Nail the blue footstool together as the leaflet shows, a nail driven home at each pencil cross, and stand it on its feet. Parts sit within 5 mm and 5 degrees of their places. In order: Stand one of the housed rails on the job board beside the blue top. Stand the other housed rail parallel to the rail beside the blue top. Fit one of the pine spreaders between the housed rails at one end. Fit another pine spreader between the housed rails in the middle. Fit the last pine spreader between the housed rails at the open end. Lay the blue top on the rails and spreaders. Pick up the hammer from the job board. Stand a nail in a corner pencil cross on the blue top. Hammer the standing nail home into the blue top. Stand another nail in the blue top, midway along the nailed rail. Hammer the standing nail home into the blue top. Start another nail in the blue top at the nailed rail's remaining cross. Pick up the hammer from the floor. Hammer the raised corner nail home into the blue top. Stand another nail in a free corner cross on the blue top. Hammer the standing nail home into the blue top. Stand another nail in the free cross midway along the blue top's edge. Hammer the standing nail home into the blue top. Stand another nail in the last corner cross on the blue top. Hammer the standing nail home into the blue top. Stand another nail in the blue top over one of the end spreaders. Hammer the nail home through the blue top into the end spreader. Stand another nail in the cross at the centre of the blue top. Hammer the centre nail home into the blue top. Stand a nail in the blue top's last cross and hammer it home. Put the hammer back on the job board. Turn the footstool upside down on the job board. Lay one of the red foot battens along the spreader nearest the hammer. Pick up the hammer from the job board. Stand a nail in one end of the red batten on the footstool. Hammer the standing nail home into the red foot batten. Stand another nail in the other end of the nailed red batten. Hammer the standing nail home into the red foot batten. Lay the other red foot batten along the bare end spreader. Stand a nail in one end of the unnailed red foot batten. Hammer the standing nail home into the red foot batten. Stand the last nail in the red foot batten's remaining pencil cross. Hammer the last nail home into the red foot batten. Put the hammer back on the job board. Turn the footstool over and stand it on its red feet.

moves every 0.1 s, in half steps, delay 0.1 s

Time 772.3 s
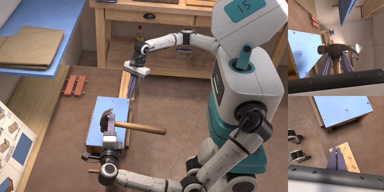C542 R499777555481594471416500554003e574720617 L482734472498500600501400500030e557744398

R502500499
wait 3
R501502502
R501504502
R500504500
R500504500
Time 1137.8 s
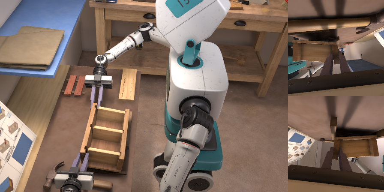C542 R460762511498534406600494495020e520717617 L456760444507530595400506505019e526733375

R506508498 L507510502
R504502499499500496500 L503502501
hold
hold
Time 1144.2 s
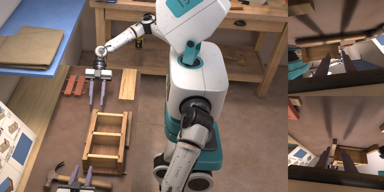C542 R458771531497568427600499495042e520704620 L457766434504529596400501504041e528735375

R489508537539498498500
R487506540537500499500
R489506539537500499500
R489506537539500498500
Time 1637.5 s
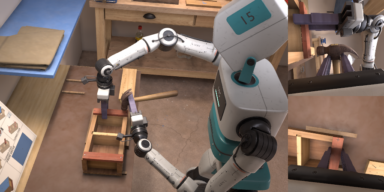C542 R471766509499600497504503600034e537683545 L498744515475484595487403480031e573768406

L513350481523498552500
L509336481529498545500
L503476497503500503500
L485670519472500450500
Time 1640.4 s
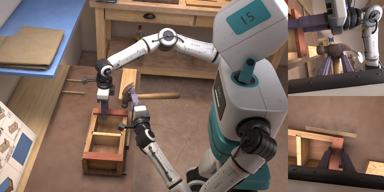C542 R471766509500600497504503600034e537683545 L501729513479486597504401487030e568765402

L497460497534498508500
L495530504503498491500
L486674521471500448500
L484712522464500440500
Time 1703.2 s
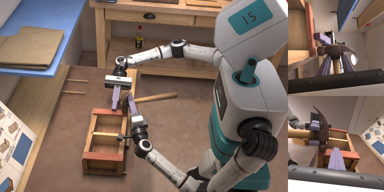C542 R481757509491530405400499509000e559720586 L499728513478474594508404475033e573768411

L488620514481500466500e506502473
L477738526461500430500
L491576505489500478500
L510370486517500541500
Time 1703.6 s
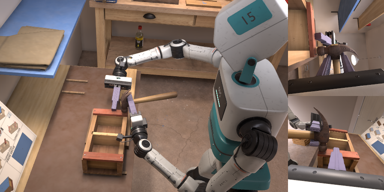C542 R482757509491531405400498508000e559720586 L498745515475487596487402484033e574768407

L509336482528500550500
L506422492513500521500
L489620512481500468500
L477738528463500430500
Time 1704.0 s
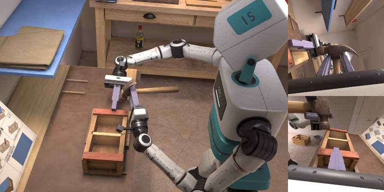C542 R481757509491530405400498509000e559720586 L500728513479475594507403476032e573768409

L490576507489500478500
L512368484520500544500e492498515
L509336482528500550500
L506420492512500519500
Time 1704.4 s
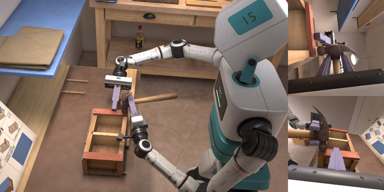C542 R481757509491530405400499509000e559720586 L499728513479474594507403475033e573768410

L490620514481500466500
L477740526462500432500
L490578507489500478500
L510368484520500544500
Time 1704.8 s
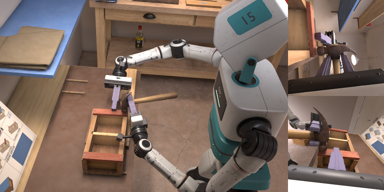C542 R482757509491530405400498508000e559720586 L497745515475488596487402485034e574768407

L509336482528500550500
L506420492512500519500
L489622512480500464500e505500471
L477740526461500430500
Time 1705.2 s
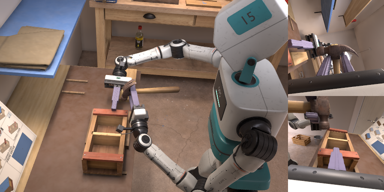C542 R481757509491530405400498509000e559720586 L500728513479474594507403475033e573768408

L492578507490500480500
L510370486517500541500
L509336482528500550500
L506420492513500521500
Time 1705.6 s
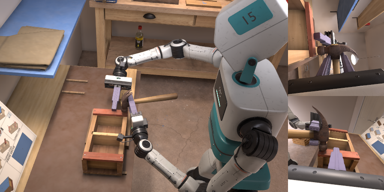C542 R481757509491530405400499509000e559720586 L499728513479474594507403475032e572768410

L489620512481500466500
L477738526461500430500
L490576507490500480500e505500488
L512368484520500544500e495498516
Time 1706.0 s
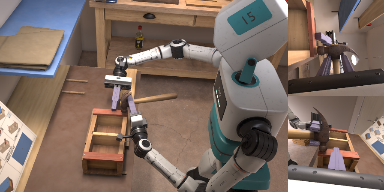C542 R482757509491530405400498508000e559720586 L497745515475489596487402485033e574768407

L509336482528500550500e492500528
L506420492512500519500e488496510
L490620514481500466500e510504478
L477738526462500432500e509502468
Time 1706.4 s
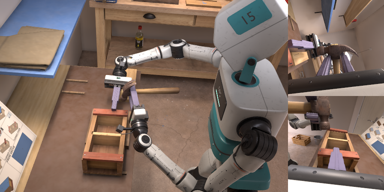C542 R481757509491530405400498509000e559720586 L500728513479475594507403476032e573768408

L492576507489500478500e506502492
L512372484518500543500e493498513
L510368486506502540500e469484482
L509468495467500502500e438456431
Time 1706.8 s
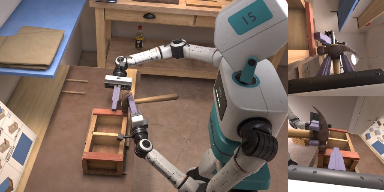C542 R481757509491530405400499509000e559720586 L499729514478477595506403478032e570767406

L501546497457498484500e453460431
L494524495481498491500e478480471
Le494496495
hold
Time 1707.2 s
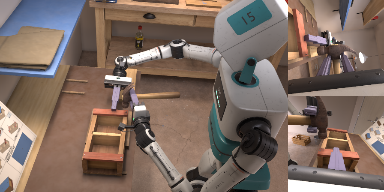C542 R481757509491530405400499509000e559720586 L500734513477500597500400500032e564762397

hold
hold
L496458499529502512500
L494424495551504522500
L491446492538500515500
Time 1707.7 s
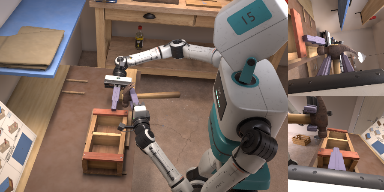C542 R481757509491530405400499509000e559720586 L500728513479485597506401486032e569766404

L492506501510498499500
L485648517478500457500
L481738527462502432500
L495552504491500486500
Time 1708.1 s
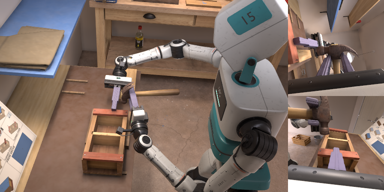C542 R481757509491530405400498509000e559720586 L498744514476490597490401487033e571767404

L514362483519500546500
L509334482530500547500
L505442494509500514500
L486638515479500460500
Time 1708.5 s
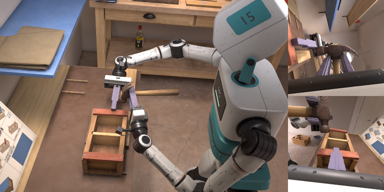C542 R481757509491530405400498509000e559720586 L500725512480475595509403477032e571767407

L479734526464500434500e505496469
L493550504494500487500e501498491
L514362483519500546500e495500516
L509334481528500548500e493502525
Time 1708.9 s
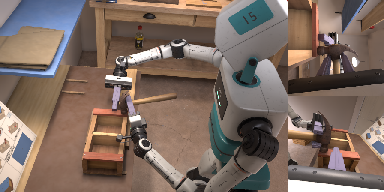C542 R481757509491530405400498509000e559720586 L499742514476487596494401485032e572767405

L505440494509500514500e492496507
L486636515480500462500e510502480
L479732526464500434500e507500475
L493550504494500487500e505502496
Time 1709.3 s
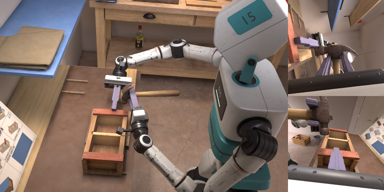C542 R481757509491530405400499509000e559720586 L498745514476490597490401488033e571767404

L514362483521500546500e497502518
L509334481530500547500
L505440494509500514500
L486636515480500462500
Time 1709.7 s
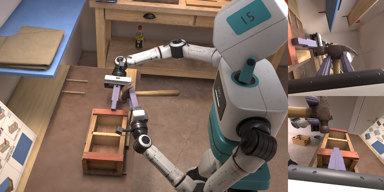C542 R481757509491530405400498509000e559720586 L500725512480475595509403477032e570767406

L479732526464500434500
L493550504494500487500
L514362483521500546500e493498513
L509334482528500548500e491498519
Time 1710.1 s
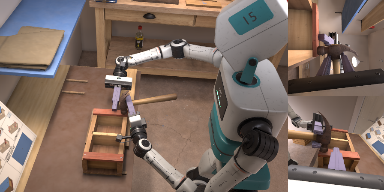C542 R481757509491530405400498509000e559720586 L499742514477487596494401485032e572767405

L505438494509500514500e491496505
L486636515480500462500
L479732526464500434500
L495550504494500487500
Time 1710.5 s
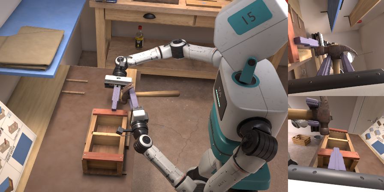C542 R481757509491530405400499509000e559720586 L498745514476490597490401487033e571767404

L514362483521500546500
L507334481530500547500
L503440495509500514500
L488636514480500462500e506500473
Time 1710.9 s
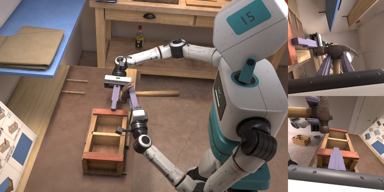C542 R481757509491530405400498509000e559720586 L500725512480475595509403477032e571767406

L481732525462500434500e504496465
L492550502494500487500e504500492
L512362484521500546500
L507334483530500547500
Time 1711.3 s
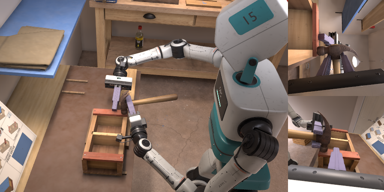C542 R481757509491530405400498509000e559720586 L499742514477487596494401485032e572767405

L505438494509500516500
L488636514480500462500
L479732526464500432500
L493550504493500485500
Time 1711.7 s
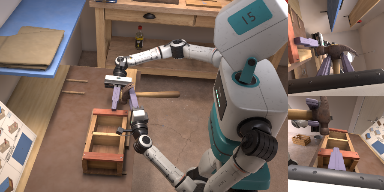C542 R481757509491530405400499509000e559720586 L498745514476490597490401487033e571767404

L514362483521500548500
L509332481530500549500
L502438493509500514500e487494500
L486636515479500460500
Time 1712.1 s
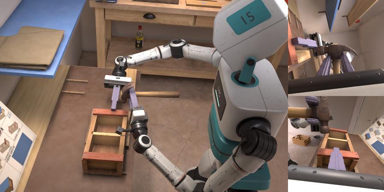C542 R481757509491530405400498509000e559720586 L500725512480475595509403477032e570766406

L479734526462500434500
L495550504494500487500
L514368483516500545500
L510370486503500537500
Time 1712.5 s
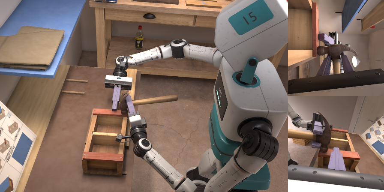C542 R481757509491530405400498509000e559720586 L499742514477488596494401486032e572767405

L511480501467500502500
L503540501467498489500e458458442
L496516501e482480476
hold
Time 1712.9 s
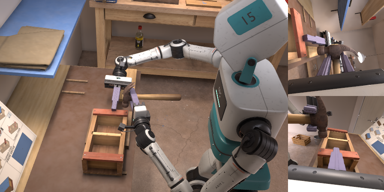C542 R481757509491530405400499509000e559720586 L500734513477500597500400500032e563759394

hold
hold
hold
L496464499526502510500e533534544
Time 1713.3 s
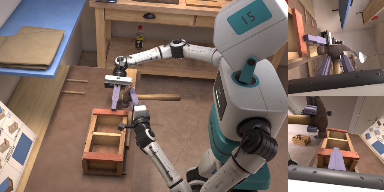C542 R481757509491530405400499509000e559720586 L500734513477499597501400500032e562759394

L494432494550504520500e561556592
L491448492541500516500
L493488498516498503500
L486618515483500466500
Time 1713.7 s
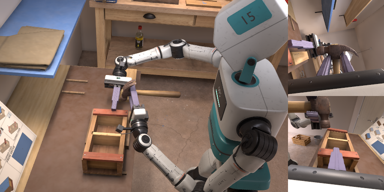C542 R481757509491530405400499509000e559720586 L500724512480473594510404474032e572767408

L479744528459500429500
L490602509485500471500
L510374484520500542500
L510336480526500550500
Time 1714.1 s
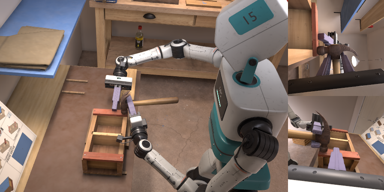C542 R481757509491530405400499509000e559720586 L499737513477481595500402480032e573768407

L505408490
L491606511482500470500e502498474
L479742528459500431500
L490602509485500471500
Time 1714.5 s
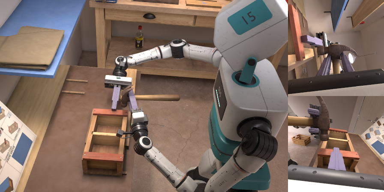C542 R481757509491530405400499509000e559720586 L498746515475489596488402486035e572767404

L510374484519500540500
L511336482526502550500
L505404490
L491602511483500472500
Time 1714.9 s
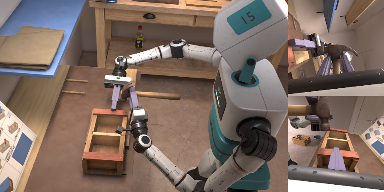C542 R481757509491530405400498509000e559720586 L500725512480473594510404475032e572767408

L479740528461500430500e505498463
L490600509485500471500
L507374483520500542500
L510336480526500550500
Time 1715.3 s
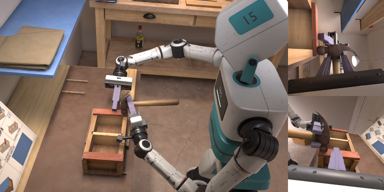C542 R481757509491530405400499509000e559720586 L499737513477481596499402481032e573768406

L505404490
L491600511483500472500
L477738528461500430500
L490600509485500471500e503500484
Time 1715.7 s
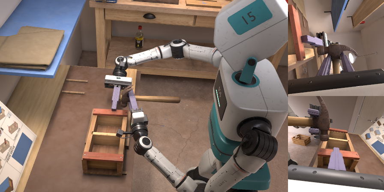C542 R481757509491530405400499509000e559720586 L498745515475489596487402486035e572767405

L510374484520500542500e495500512
L511336482529500552500
L505404490514500525500
L493600511482502470500
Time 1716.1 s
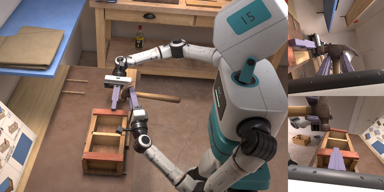C542 R481757509491530405400498509000e559720586 L500725512479474594510404475032e571767407

L479738526461500430500
L488600510485500473500
L510374484520500542500
L510336480528500550500
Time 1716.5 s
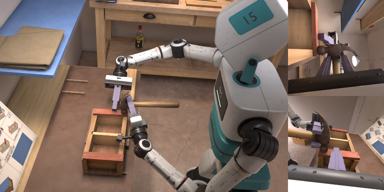C542 R481757509491530405400499509000e559720586 L499737514477482596499402481032e573768406

L505404490
L491600511483500472500e502498474
L477738526461500430500e502494460
L490600507485500471500
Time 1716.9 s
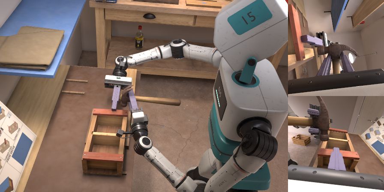C542 R481757509491530405400499509000e559720586 L498746515475489596487402486035e572767404

L510374484520500542500
L510336480526500550500
L505404490
L491600511483500472500
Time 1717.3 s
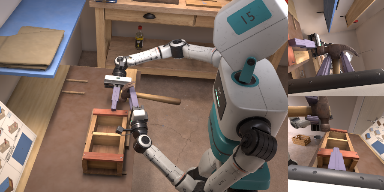C542 R481757509491530405400498509000e559720586 L500725512479474594510404475032e571767407

L479738528461500430500
L490600509485500471500e503500484
L510374484520500542500e493500513
L510336480527500552500
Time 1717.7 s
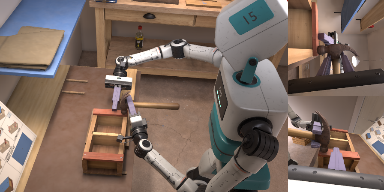C542 R481757509491530405400499509000e559720586 L499737514477482596499402481032e573768405

L505402488514500525500
L491600511482500470500
L477740526461500430500
L490602509487500473500
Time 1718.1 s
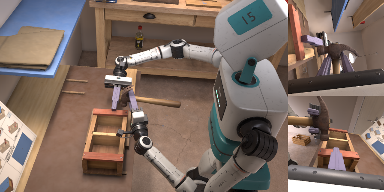C542 R481757509491530405400499509000e559720586 L498746515475490596487402486035e572767404

L510376484519500540500
L512364484505502542500
L510454497471500507500
L503540501460498486500e444448423
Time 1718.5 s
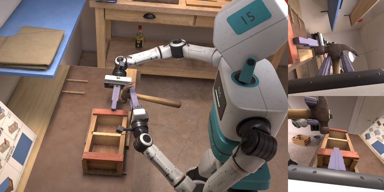C542 R481757509491530405400498509000e559720586 L501731513478490597504400491032e566763399

L496524499480498490500
hold
hold
hold
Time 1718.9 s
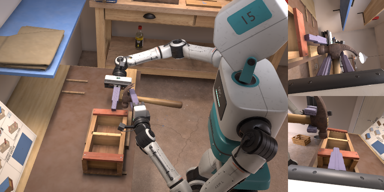C542 R481757509491530405400499509000e559720586 L500734513477500597499400500032e563759394

hold
R505550503
R505558503
hold
hold
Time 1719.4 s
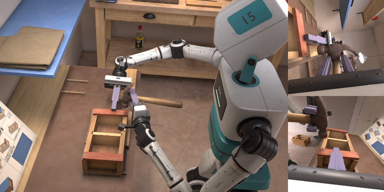C542 R481757509491528405400498509000e558720585 L501734513477500597499400500032e563759394

hold
L496484501489500545500
L496468501477500593500
L494466500474500611500
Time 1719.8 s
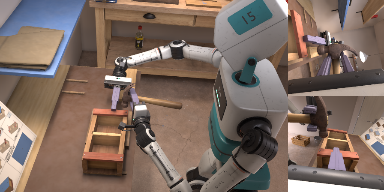C542 R481757509491528404400498509000e558721585 L501731513477500597524403505032e561758394

L494476500474500609500
L494482500474498609500
L496486501476498602500
L496492501484500562500
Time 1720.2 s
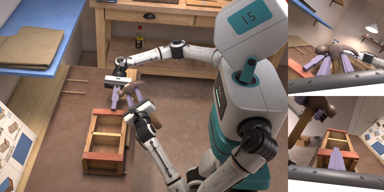C542 R481757509491528404400498509000e558721585 L501726513477500597587455521032e558755392

L494498500494500521510
L494500500499500503509
hold
hold
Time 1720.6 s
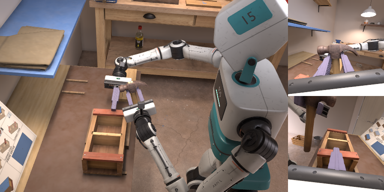C542 R481757509491528404400498509000e558721585 L501725513477500597594473522032e557754392

hold
hold
L494502502502500499460
hold
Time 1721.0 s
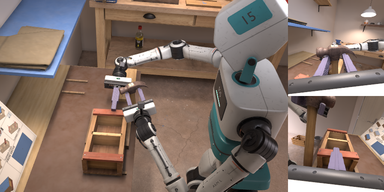C542 R481757509491528404400498509000e558721585 L501725513477500597594473522035e557754392

hold
L496500501
L496502501501500491500
L496508501510500453500
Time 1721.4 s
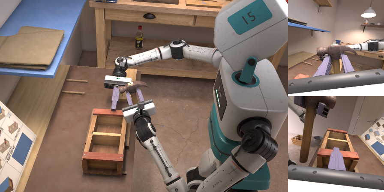C542 R481757509491528404400498509000e558721585 L501725513477500597593472522033e557754392

L496514501520500412500
L496520501525500393500e510512505
L496524501526500389500
L494532500528500388500
